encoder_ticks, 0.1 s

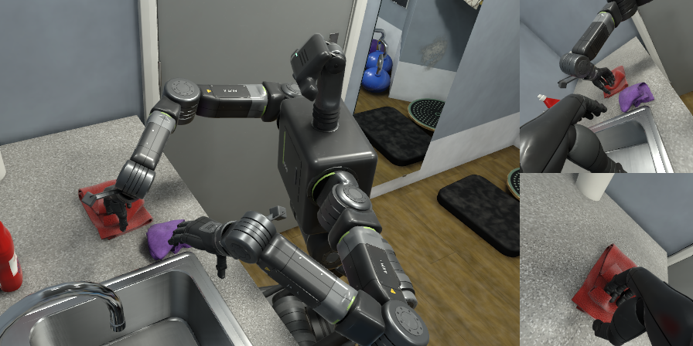R joints 104 -4 -99 66 78 -109 133, 533 16 954, -2 6 -100, 38 -92 -6, 36, tips 15 21 124, 21 72 125, 4 73 125, -12 72 121, -28 75 109. L joints 111 87 -81 124 120 -66 -18, 356 266 1080, 9 -15 -98, -54 83 -17, 96, tips 15 11 123, 21 -102 125, 4 -104 126, -13 -105 122, -28 -103 103. Torso joints 251. Base. Camera 483 992 1920, -23 -74 -64, -97 23 9
3227,2005,921,2800,2941,810,3566,36,15,21,124,21,72,125,4,73,125,-12,72,121,-28,75,109,3313,3041,1131,3456,3412,1296,1843,96,15,11,123,21,-102,125,4,-104,126,-13,-105,122,-28,-103,103,251,0,0,2048

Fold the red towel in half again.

3205,2003,930,2785,2946,821,3582,36,15,21,124,21,73,126,4,70,125,-12,72,121,-27,75,109,3313,3041,1130,3456,3412,1296,1843,96,15,11,124,21,-104,125,4,-104,126,-12,-105,122,-28,-103,103,251,0,0,2048
